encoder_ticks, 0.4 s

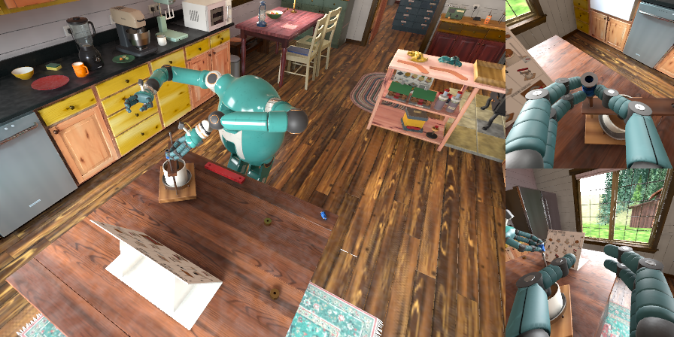R joints 54 81 -32 120 54 -13 129, 537 -163 1247, 73 68 1, 68 -73 3, 40, tips 0 -29 146, 12 28 147, -12 28 147. L joints 116 79 -95 115 -105 35 -48, 559 142 1185, 72 -42 -55, -54 -84 -8, 13, tips 0 15 145, 12 -17 146, -12 -12 147. Torso joints 487. Base. Camera 944 973 1898, -53 -51 -67, -71 70 3
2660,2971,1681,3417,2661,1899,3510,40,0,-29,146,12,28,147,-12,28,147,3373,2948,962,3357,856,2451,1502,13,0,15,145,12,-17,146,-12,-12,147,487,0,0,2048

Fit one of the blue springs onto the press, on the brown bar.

2660,2971,1681,3417,2661,1899,3510,40,0,-29,146,12,28,147,-12,28,147,3359,2946,962,3365,829,2445,1522,0,0,0,138,12,-2,140,-12,2,141,487,0,0,2048
